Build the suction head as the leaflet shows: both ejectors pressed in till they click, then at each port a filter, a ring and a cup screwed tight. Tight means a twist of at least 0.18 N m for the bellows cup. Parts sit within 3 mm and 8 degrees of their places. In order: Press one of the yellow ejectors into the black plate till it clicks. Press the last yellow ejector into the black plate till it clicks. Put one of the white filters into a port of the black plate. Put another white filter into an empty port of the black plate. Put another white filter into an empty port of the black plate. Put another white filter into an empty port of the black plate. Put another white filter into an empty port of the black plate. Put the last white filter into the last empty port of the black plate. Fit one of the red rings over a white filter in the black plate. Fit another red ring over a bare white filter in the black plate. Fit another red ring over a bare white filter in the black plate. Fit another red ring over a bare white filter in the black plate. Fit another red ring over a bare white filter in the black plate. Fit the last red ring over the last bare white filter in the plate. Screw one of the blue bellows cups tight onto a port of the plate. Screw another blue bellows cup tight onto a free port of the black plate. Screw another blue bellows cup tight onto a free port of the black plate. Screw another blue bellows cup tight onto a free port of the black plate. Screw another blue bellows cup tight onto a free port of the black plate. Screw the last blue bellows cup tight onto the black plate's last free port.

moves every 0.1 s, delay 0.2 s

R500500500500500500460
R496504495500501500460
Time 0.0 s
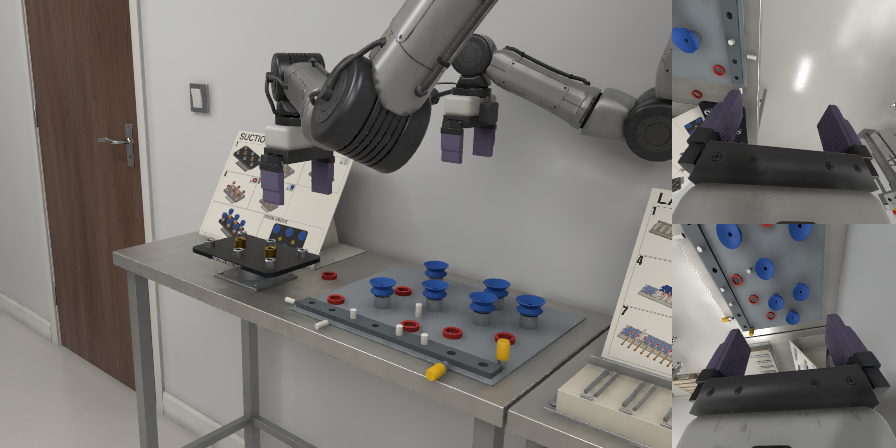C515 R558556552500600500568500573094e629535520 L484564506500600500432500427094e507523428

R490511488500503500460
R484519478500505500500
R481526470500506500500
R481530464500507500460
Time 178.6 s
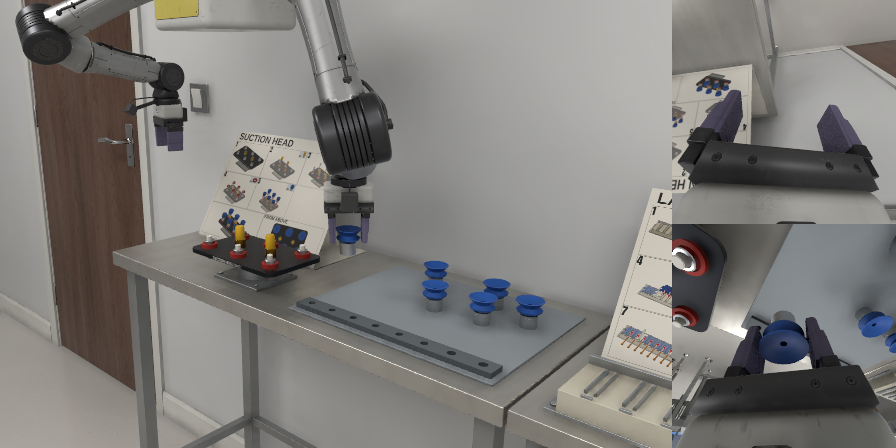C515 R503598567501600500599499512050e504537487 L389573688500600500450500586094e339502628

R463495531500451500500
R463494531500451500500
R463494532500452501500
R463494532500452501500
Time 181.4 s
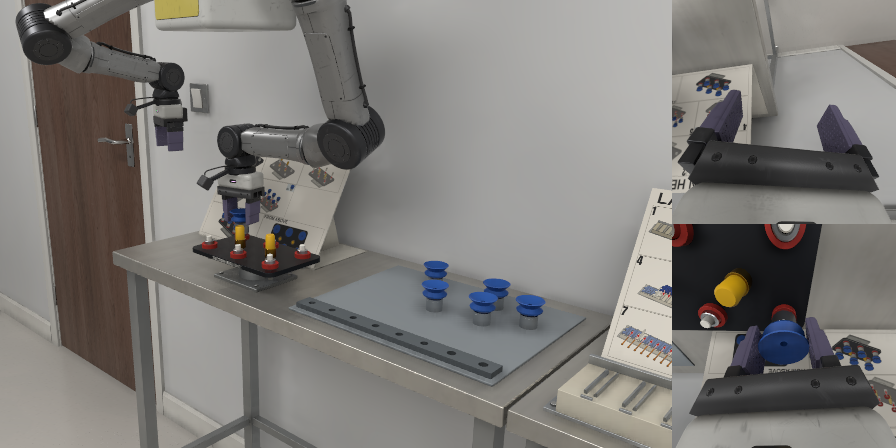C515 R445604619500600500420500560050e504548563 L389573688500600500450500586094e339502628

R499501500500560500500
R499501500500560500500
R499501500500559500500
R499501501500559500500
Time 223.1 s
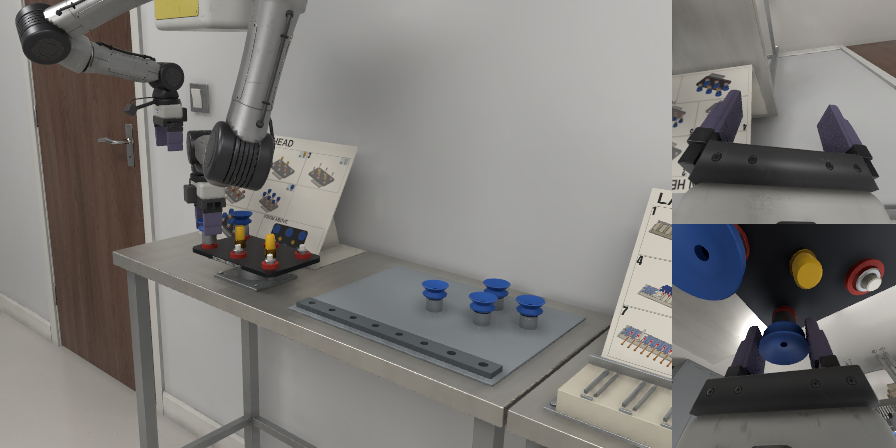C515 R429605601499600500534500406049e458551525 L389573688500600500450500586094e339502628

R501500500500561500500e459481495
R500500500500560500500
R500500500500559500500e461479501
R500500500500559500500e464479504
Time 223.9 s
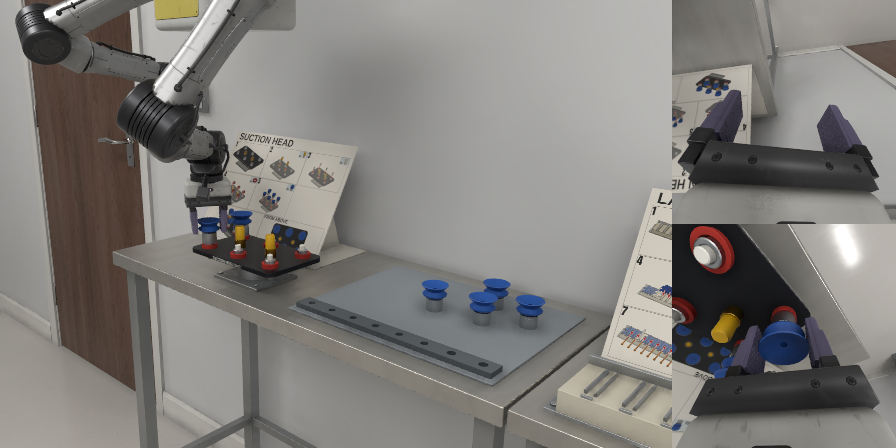C515 R430605602500600500402500478049e426535523 L389573688500600500450500586094e339502628

hold
hold
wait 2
R500500501500475500500e519513497
R500500501500451500500
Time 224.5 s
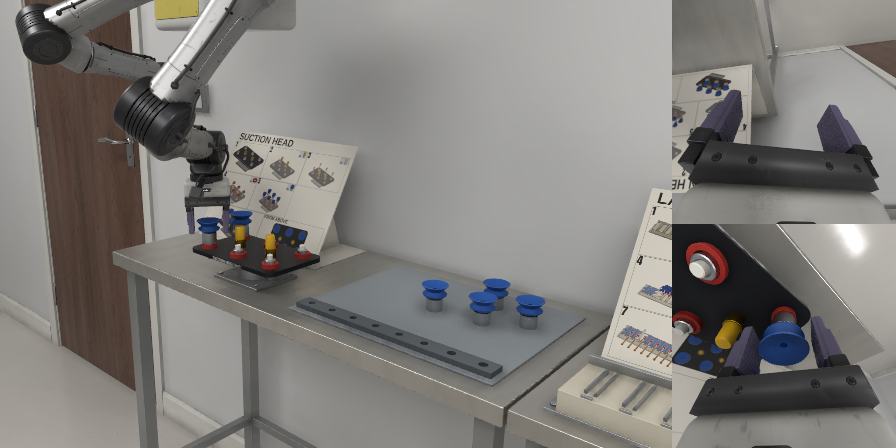C515 R430605601500600500401500484061e425534523 L389573688500600500450500586094e339502628

R502500500500440500500e541525497
R500500500500439500500
R500500500500439500500e543521504
R500500500499440500500
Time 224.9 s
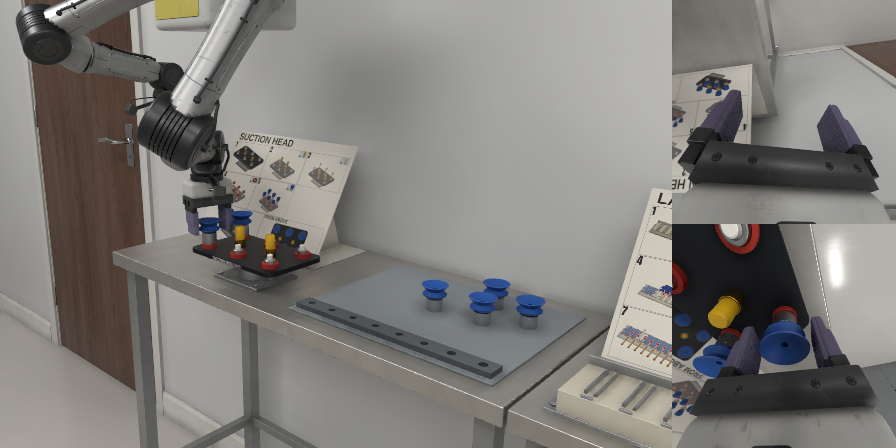C515 R430605602500600500425500434061e436541522 L389573688500600500450500586094e339502628

R500501500499440500500e543517511
R500501500500440501500
R501500500500440501500e543513516
R500499500500440500500
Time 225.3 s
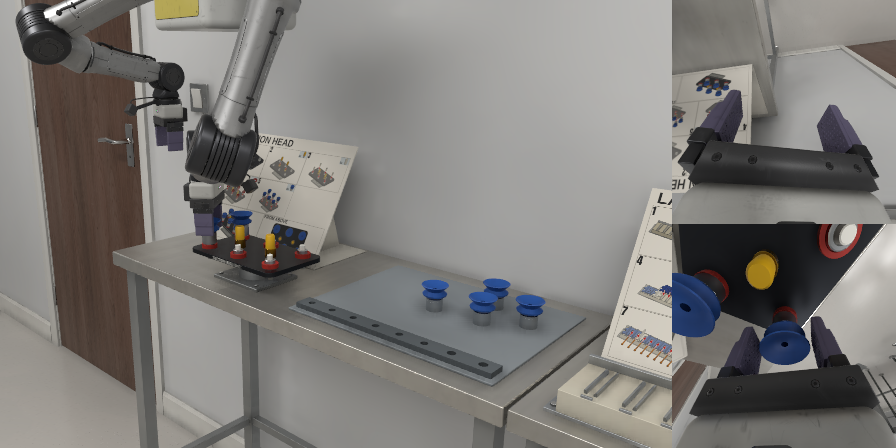C515 R429605602501600500504500400061e453549524 L389573688500600500450500586094e339502628

R500500501500439500500e541508523
R500501500499439500500
R501501501499440500500
R499500501499441501500e536500530
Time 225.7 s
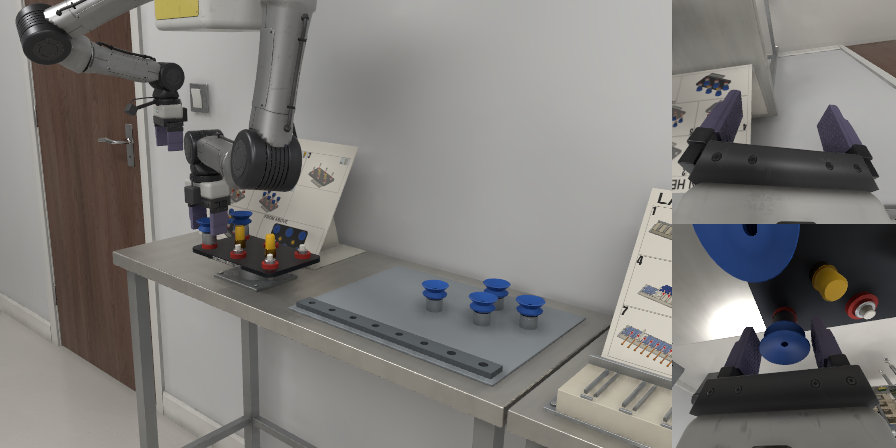C515 R429605601500600501580500440061e471554531 L389573688500600500450500586094e339502628

R499499500500440501500
R501499501500440500500
R500500500500440500500e531493537
R499500501499440500500
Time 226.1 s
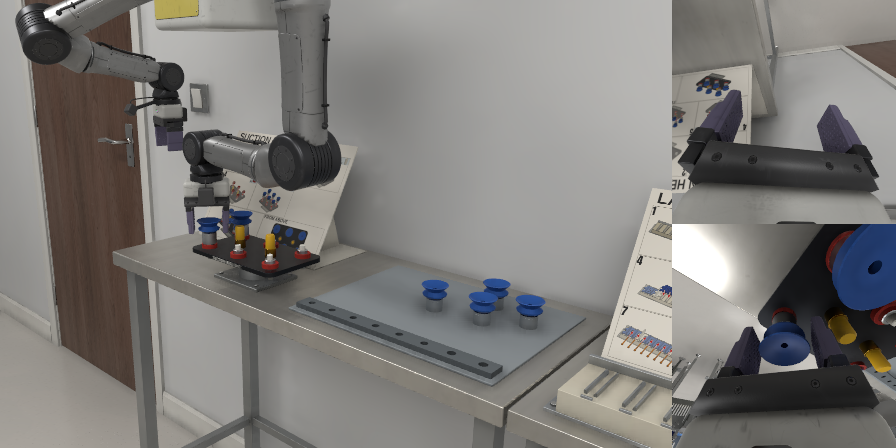C515 R429605601500600500597500523061e486554543 L389573688500600500450500586094e339502628

R500500501499440500500
R499499501500440501500
R500500500500440501500e520483542
R500500500500444500460
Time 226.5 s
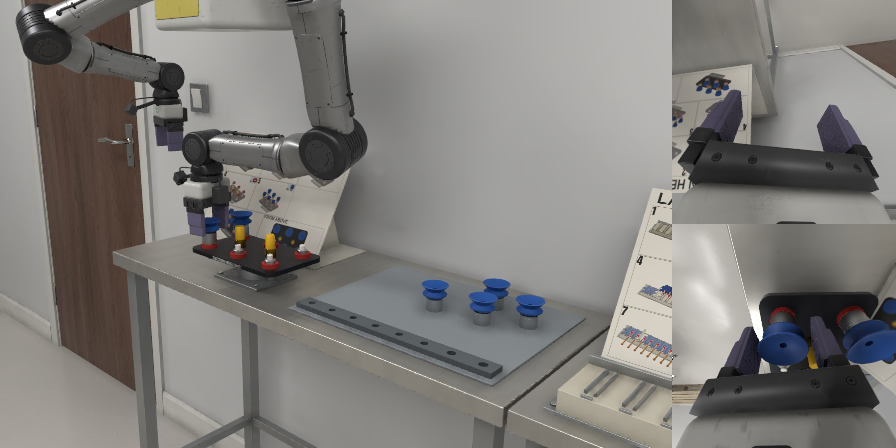C515 R429605602501600500544500590061e498550558 L389573688500600500450500586094e339502628

R500500501499464500460
R499499500499487500460
hold
R500500501501500500460
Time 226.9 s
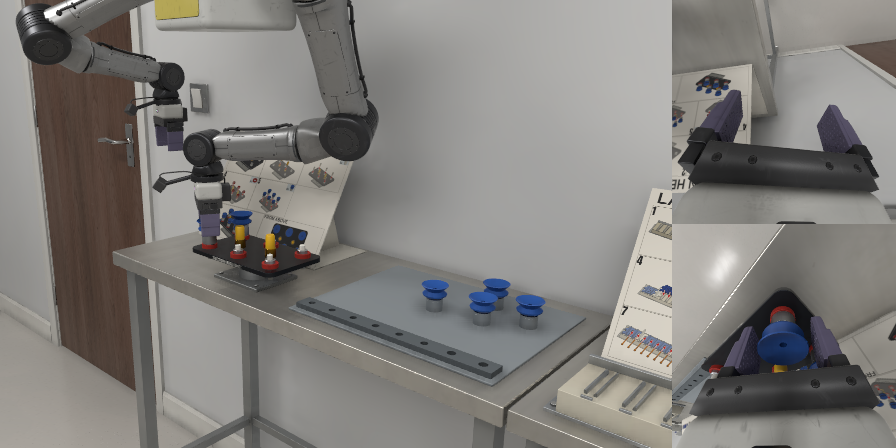C515 R430605602500600500471500596061e505544573 L389573688500600500450500586094e339502628

R500500501501500500490
R500499501501504500490
R499499501501523501490e491514471
R499499501501544501500
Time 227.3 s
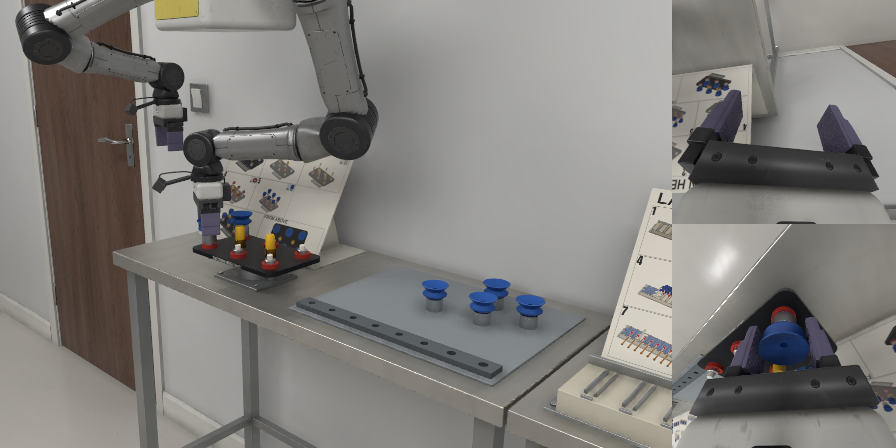C515 R430605601500600500469501595050e505544574 L389573688500600500450500586094e339502628

R499500501501554500500
R500500501500556500500
R500500501500557500500
R500500501500557500500
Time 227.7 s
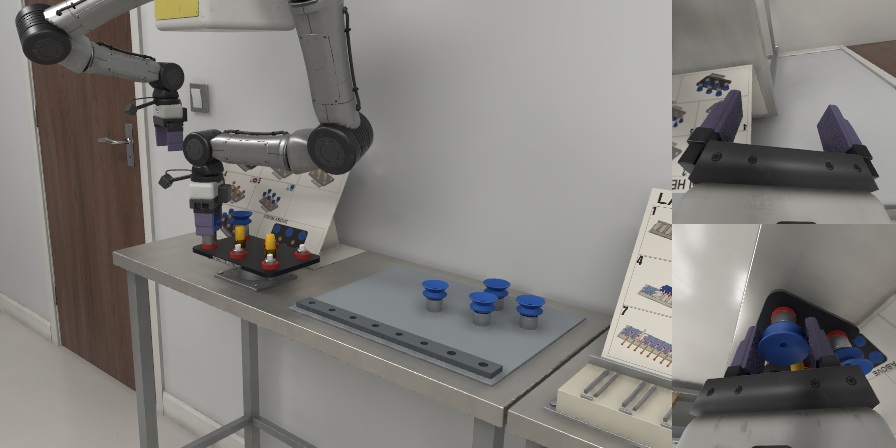C515 R430605601500600500520500598050e499550560 L389573688500600500450500586094e339502628

R500500501500556500500
R500500501500555500500e472504470
R500500501500555500500
R500500501500556500500
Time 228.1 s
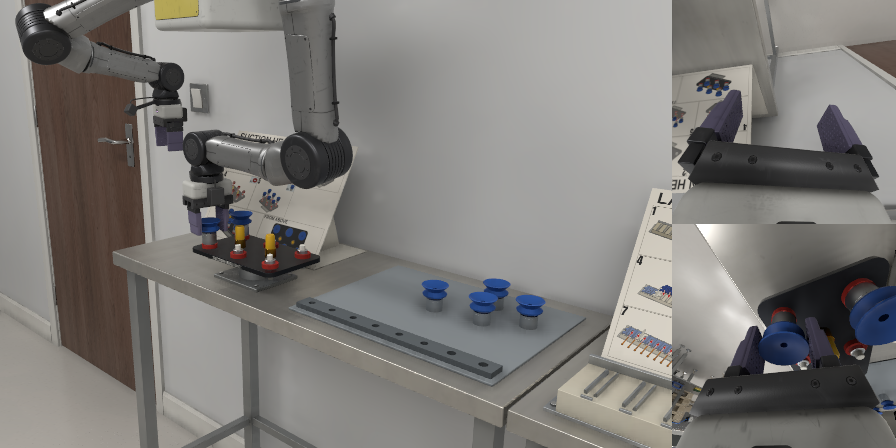C515 R430605601500600500586500552050e488554544 L389573688500600500450500586094e339502628

R500500501500556500500e466498475
R500500501500555500500
R500500501500555500500
R500499501500556500500e463493482
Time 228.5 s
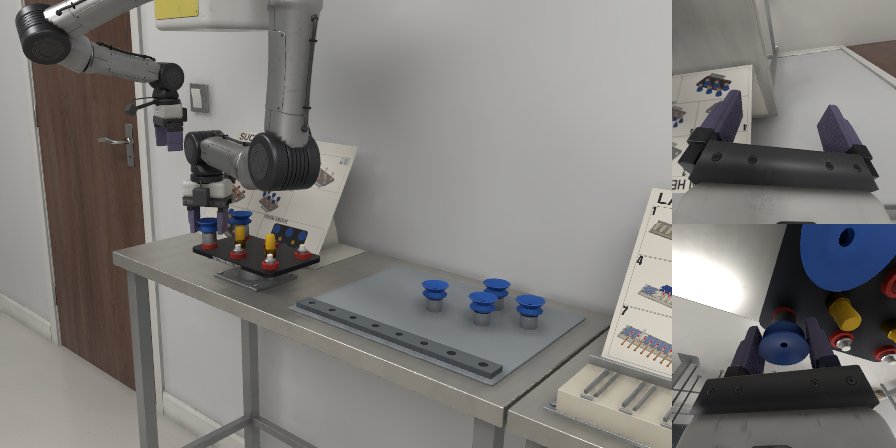C515 R429605601500600500596500473050e474554533 L389573688500600500450500586094e339502628

R500499501500556500500
R500499501500555500500
R500499501500555500500e462487490
R500499501500555500500
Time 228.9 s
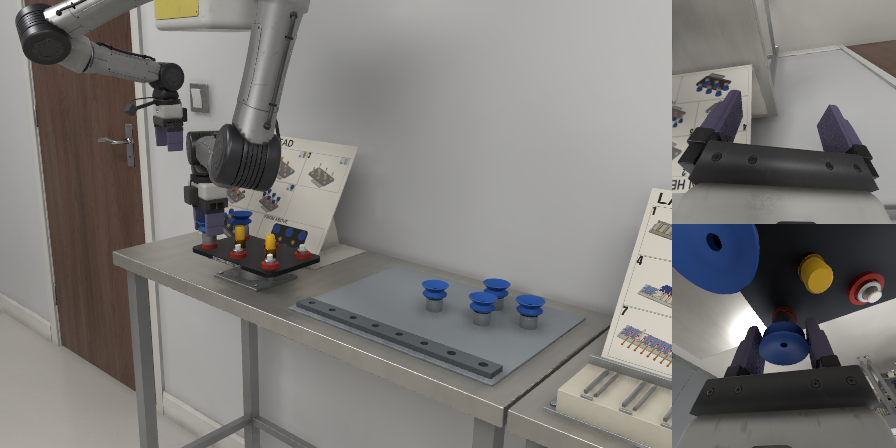C515 R429605601500600500546500411050e459551525 L389573688500600500450500586094e339502628

R500499501500555500500e463483495
R500499501500556500500
R500499501500556500500e463480500
R500499501500553500500
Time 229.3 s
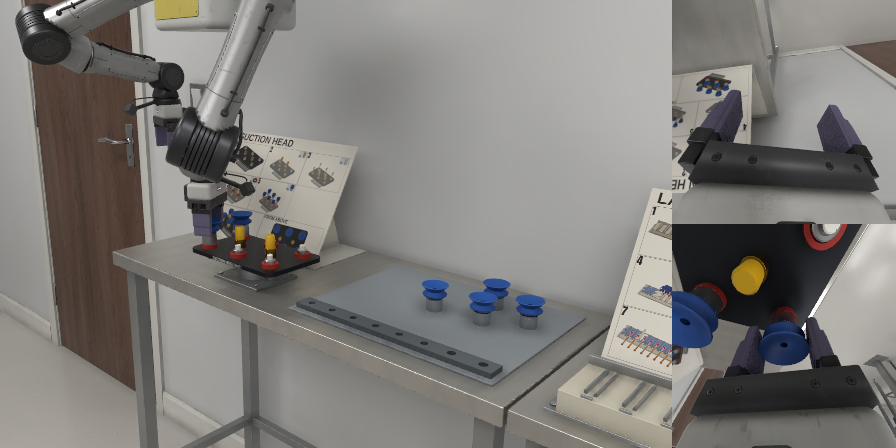C515 R429605601500600500468500405050e442545522 L389573688500600500450500586094e339502628

R500499500500543500500
R500499500500532500500e481488504
R500499500500518500500
hold
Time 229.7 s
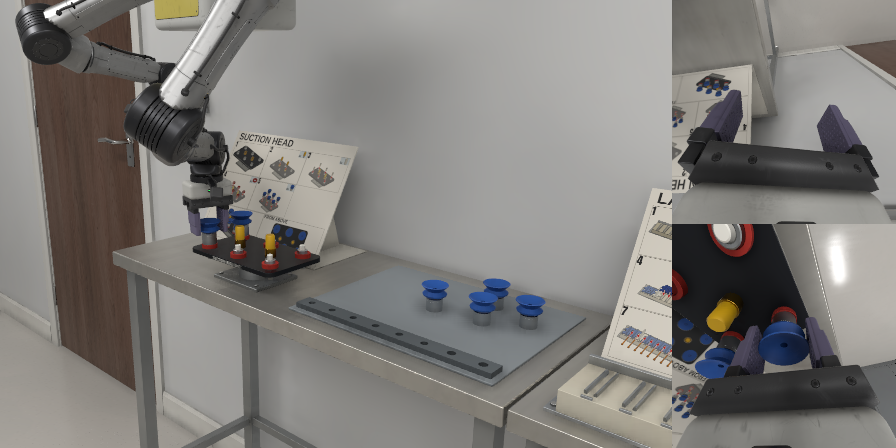C515 R430605601500600500412500452050e428536523 L389573688500600500450500586094e339502628

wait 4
R500498501
hold
hold
R500498500500508500500e501501500
R500498500500513500500e504502499
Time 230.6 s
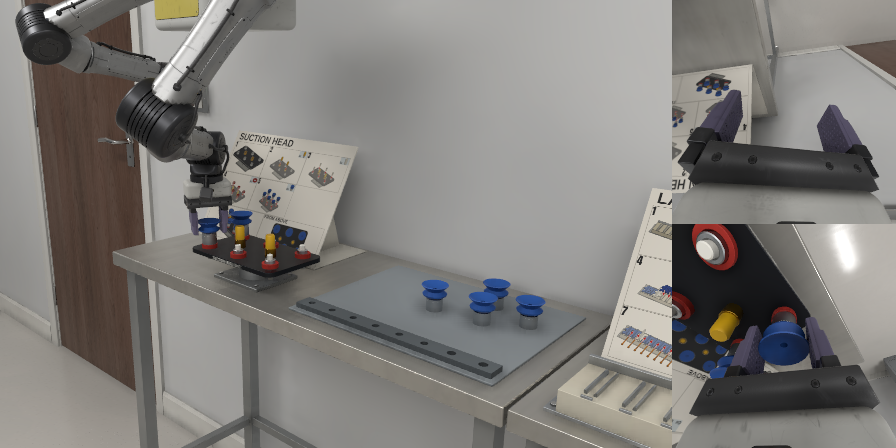C515 R430605601500600500406500465050e426535523 L389573688500600500450500586094e339502628

R500498500500511500500
hold
hold
R500499501500503500510
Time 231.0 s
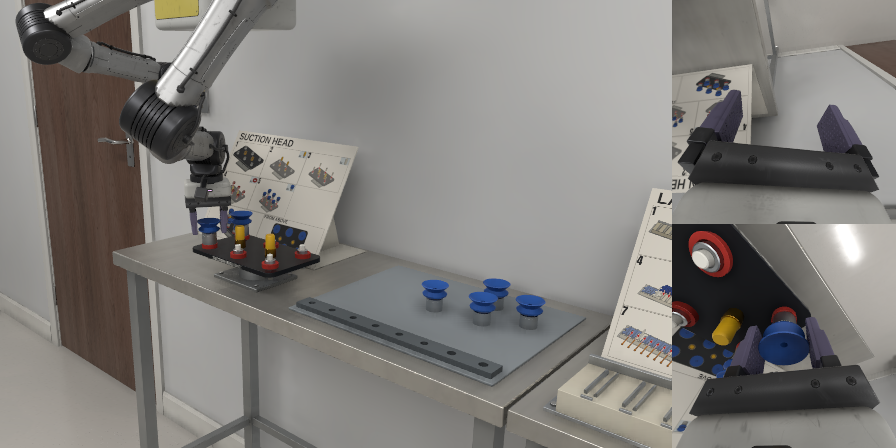C515 R430605601500600500403500475050e427536523 L389573688500600500450500586094e339502628

hold
hold
hold
hold
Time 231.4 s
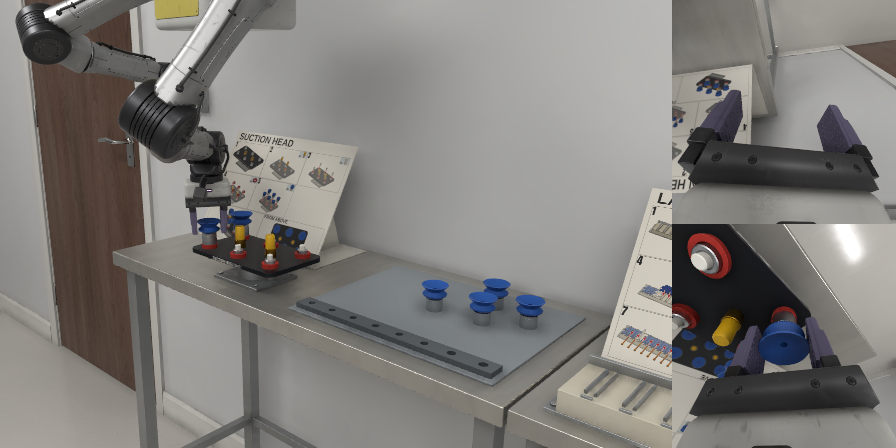C515 R430605601500600500403500477050e427536523 L389573688500600500450500586094e339502628

hold
hold
hold
R500500499500497500500
R500500499500481500500e501501499
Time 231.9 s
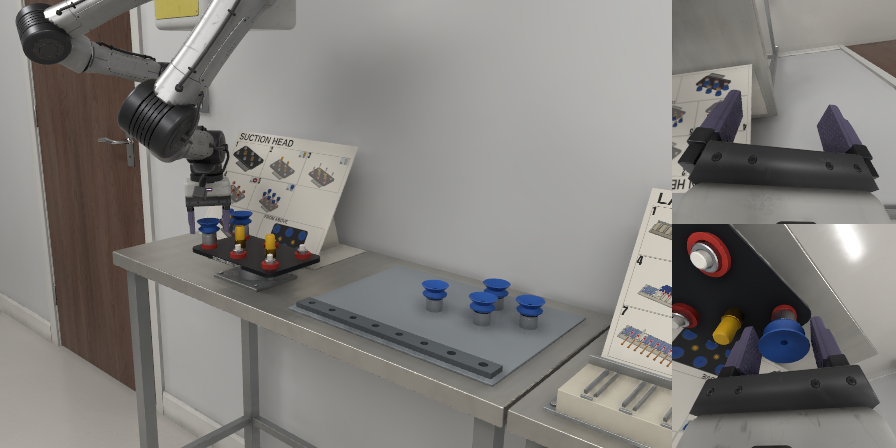C515 R430605602500600500402500478060e426535523 L389573688500600500450500586094e339502628

R500500500500465500500
R500500500500457500500
R501500500500458500460
R500501499499473500460
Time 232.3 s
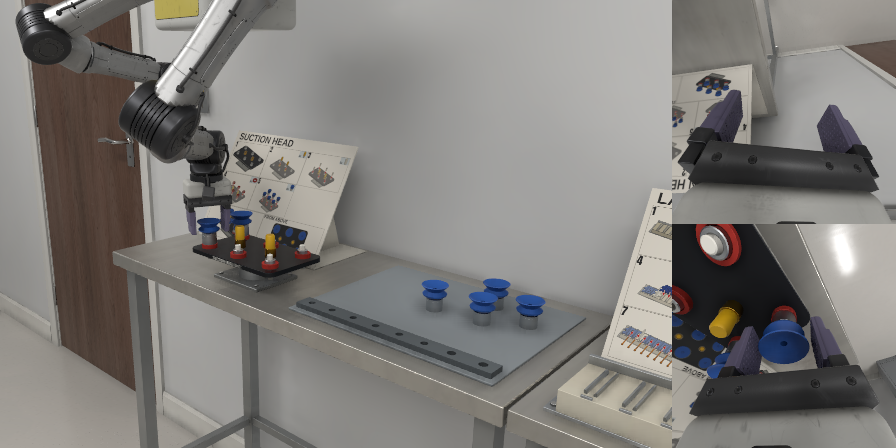C515 R429605602500600500411500454060e428537523 L389573688500600500450500586094e339502628

R500500500499490500460
R499500500500499501500
hold
R501500500500500500460
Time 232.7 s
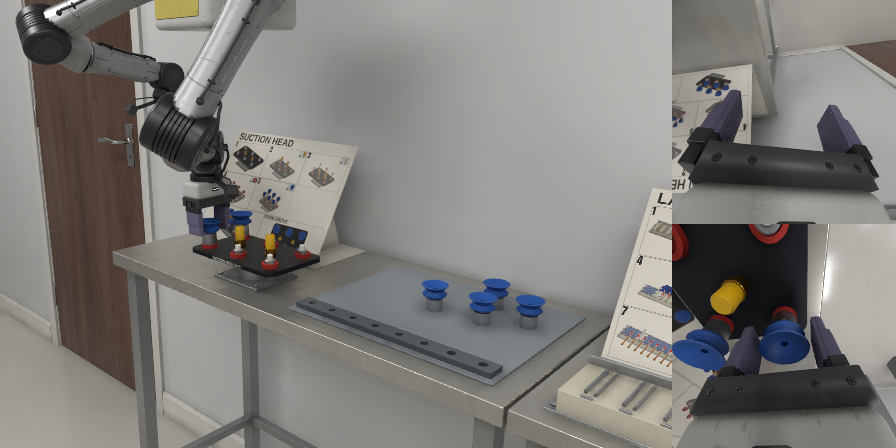C515 R429605602501600500437500422060e435541522 L389573688500600500450500586094e339502628

R501500500500502500490e502502500
R501500500500507500490
R501500500500512500490
R500500500500510500500
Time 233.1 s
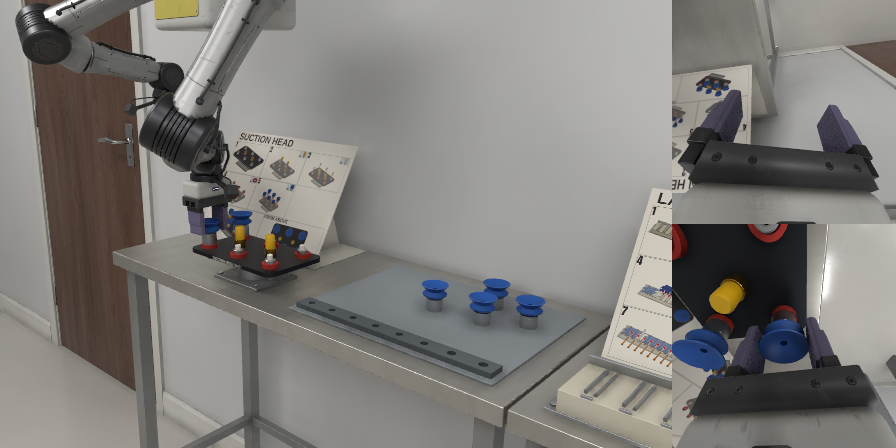C515 R429605602500600500436500423050e435541522 L389573688500600500450500586094e339502628

hold
R500500501
R500500501500502500500
hold
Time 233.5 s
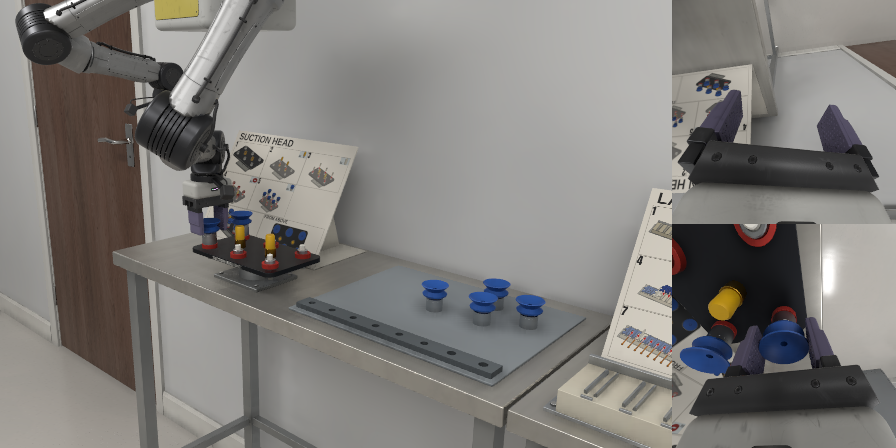C515 R430605601500600500429500430050e433540522 L389573688500600500450500586094e339502628

hold
R500500501500501500511
hold
hold
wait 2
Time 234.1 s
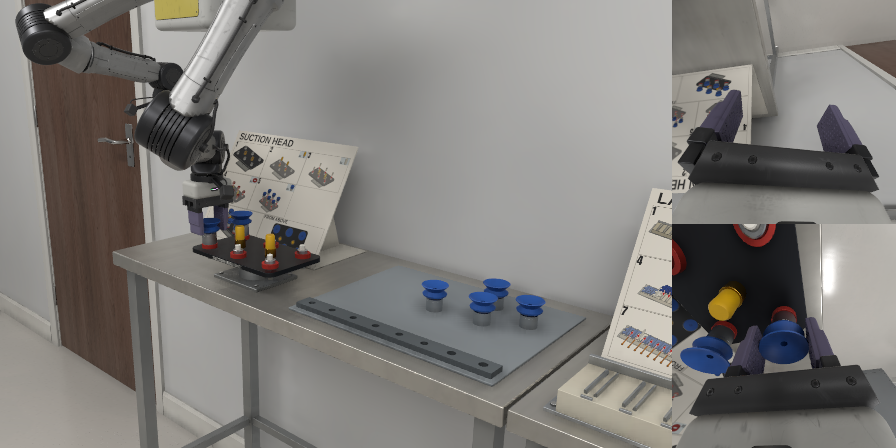C515 R430605601500600500428500430051e433540522 L389573688500600500450500586094e339502628

hold
R500493500
R500481500
R506473497500498500507
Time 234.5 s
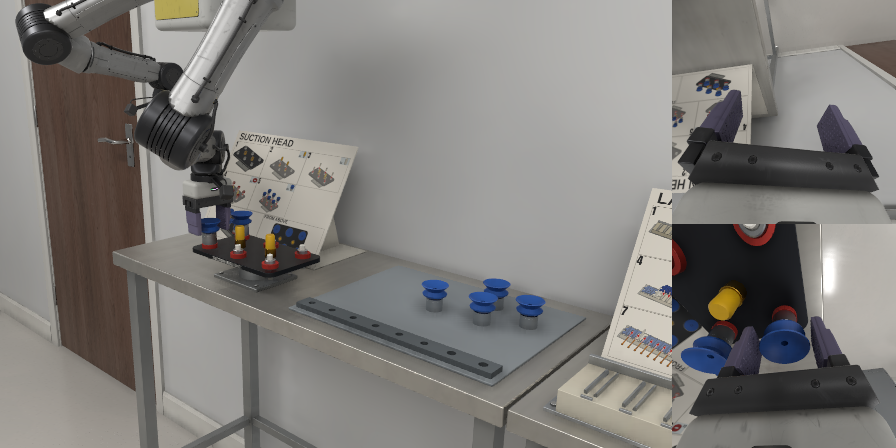C515 R430605602500600500428500431061e433540522 L389573688500600500450500586094e339502628

R517473492500494500500e507501488
R529482487500489499500e520508484
R540495483500484499500e531512482
R545504481500482500500e538514481
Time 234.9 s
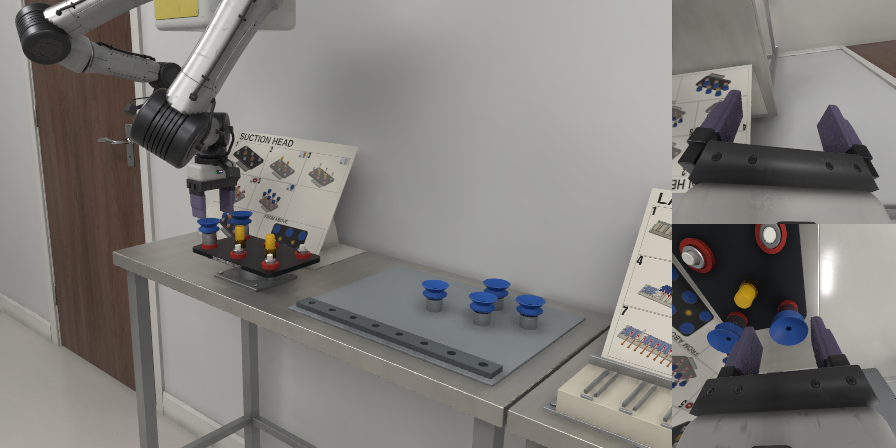C515 R434594599500600500432500427061e432539519 L389573688500600500450500586094e339502629

R547506480500482500500e541513480
R547506480500481500500e543511480
R547506480499481500500e544508481
R547506480499482500500e545505481
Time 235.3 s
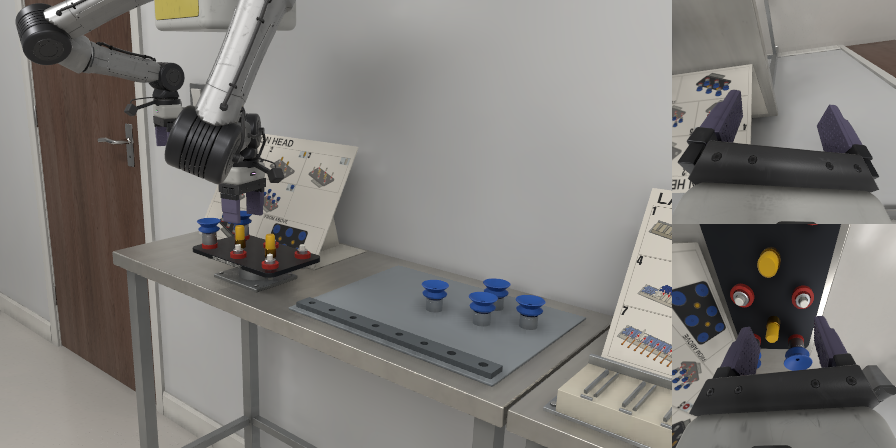C515 R452595591500600501453500412068e447544510 L389573688500600500450500586094e339502628

R546506480500482500500e546502481
R546506480500481500500e547500480
R546505480500482500500e547497481
R546505481500482500500
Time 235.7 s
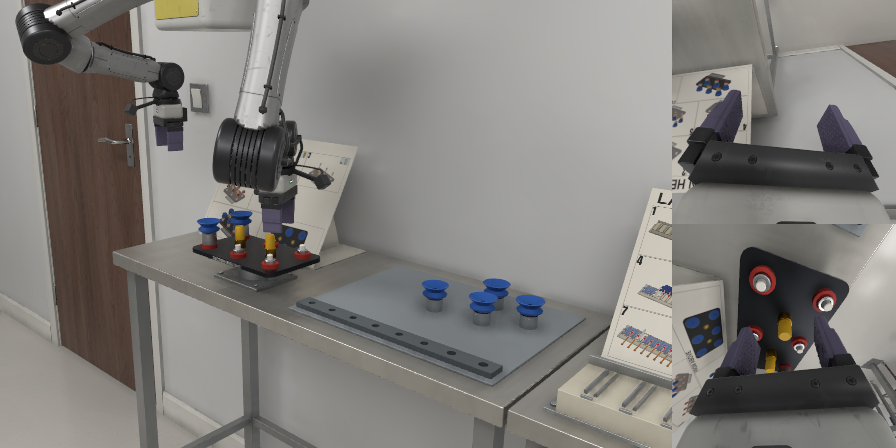C515 R472598582500600500479500402068e466546502 L389573688500600500450500586094e339502628

R546506480500482500500
R547506480500482500500
R546506480500482500500
R546505480500481500500
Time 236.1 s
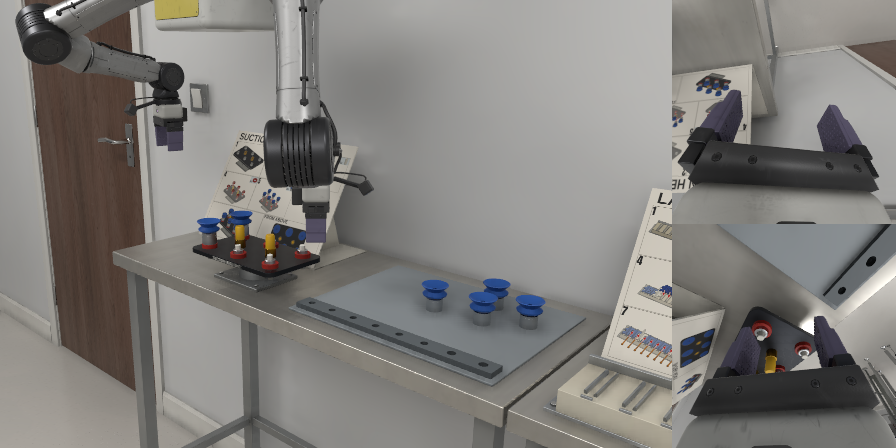C515 R491600573500600500506500400068e485544493 L389573688500600500450500586094e339502628

R546505480500481500500
R546506480500482500500
R546506481500482500500e537479489
R546505480500482500500e535478490
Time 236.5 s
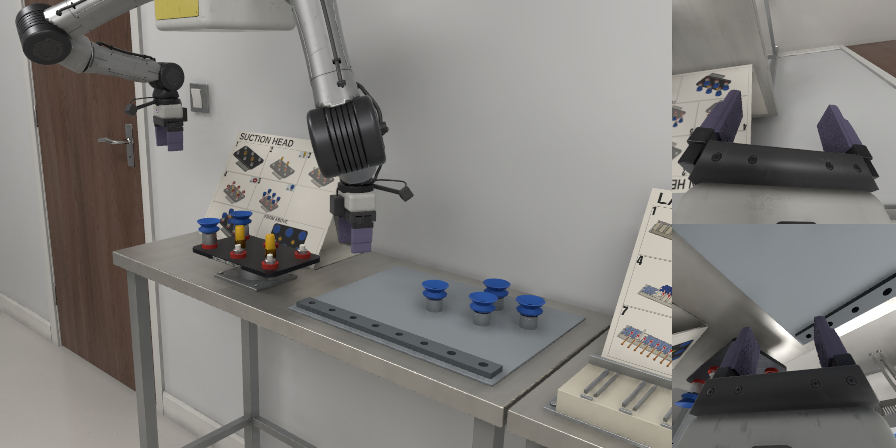C515 R510602565500600500533500406068e502537486 L389573688500600500450500586094e339502628

R546505480500482500500e531478491
R545505480500482500500
R543505482500482500500
R537504484500485500500
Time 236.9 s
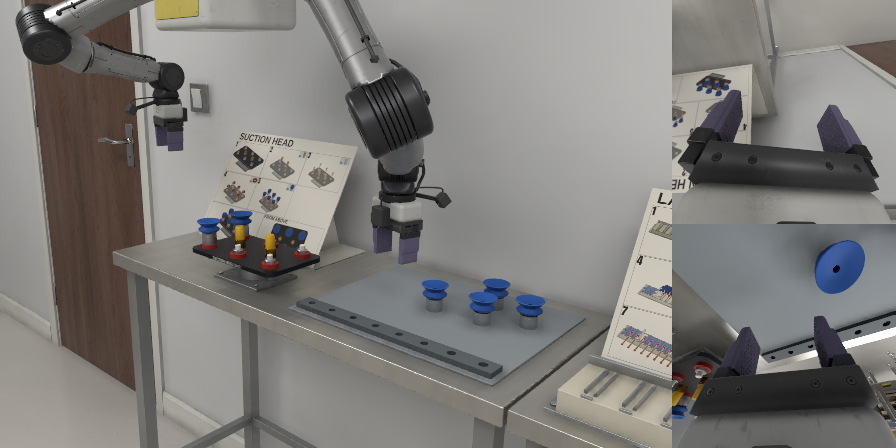C515 R530605556500600500557500418068e516528482 L389573688500600500450500586094e339502629

R528503488500489499500
R519502492500493499500
R511502496500495500500
R505501497
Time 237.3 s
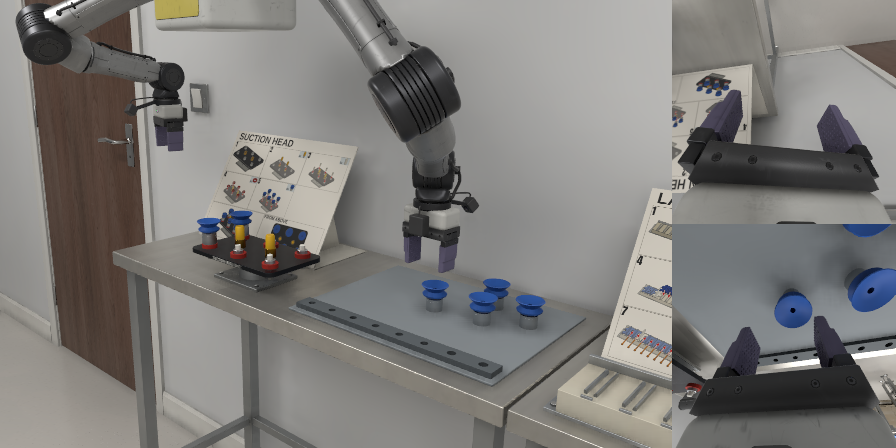C515 R544606549500600500572500430068e524522480 L389573688500600500450500586094e339502628

hold
hold
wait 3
R500501500
hold
